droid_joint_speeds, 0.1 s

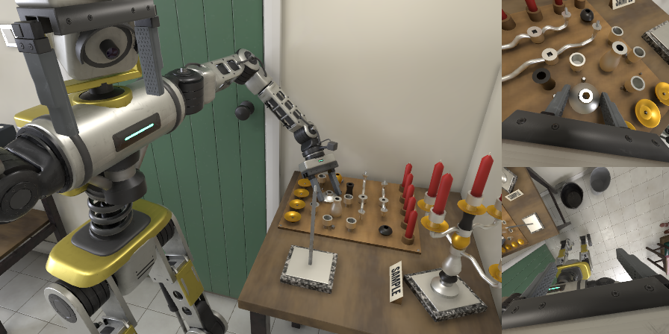R joints 165 39 -116 96 -32 110 -126, 286 -187 533, 0 0 -100, 0 -100 0, 110. L joints 82 94 -129 87 -17 30 -103, 353 487 17, 54 -39 -75, -59 -81 0, 55. Torso joints 446. Base. Camera 571 -433 648, -41 77 -50, 89 45 -3

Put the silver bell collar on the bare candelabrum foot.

[0.01, 0.01, 0.00, 0.01, 0.00, 0.00, 0.00, 0.00, -0.02, 0.18, 0.26, 0.17, -0.51, 0.04, 0.45, 0.55, 0.001, 0.000, 0.000, 0.00]
